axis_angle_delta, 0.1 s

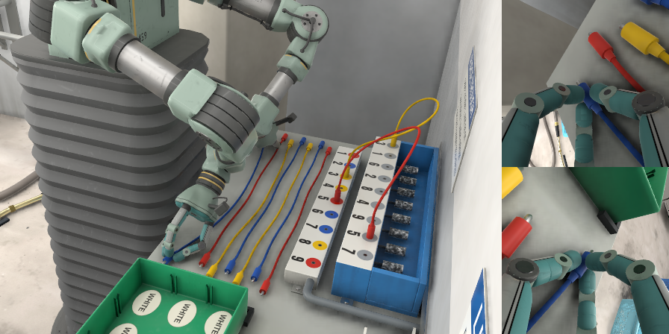R 272 -263 18, -18 -79 -59, -91 -9 40, 9, tips 0 -13 146, 8 4 145, -12 9 147. L 293 296 18, -9 80 -59, 89 -20 -40, 10, tips 0 14 146, 8 -5 145, -12 -9 147. Base. Camera 675 -996 730, -27 81 -52, 94 33 4

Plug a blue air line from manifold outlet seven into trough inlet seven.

right position: 0.0 -0.1 0.2; rotation: 0.85 0.52 0.13 0.1; gripper: 0.0; thumb: 0.0 0.2 -0.1; index: 0.0 0.0 0.0; middle: 0.3 -0.4 -0.2
left position: 0.0 0.0 0.2; rotation: -0.87 0.50 -0.01 0.2; gripper: 0.0; thumb: 0.0 -0.2 -0.1; index: 0.1 0.0 0.0; middle: 0.3 0.4 -0.2
base: 0.0 0.0 0.0
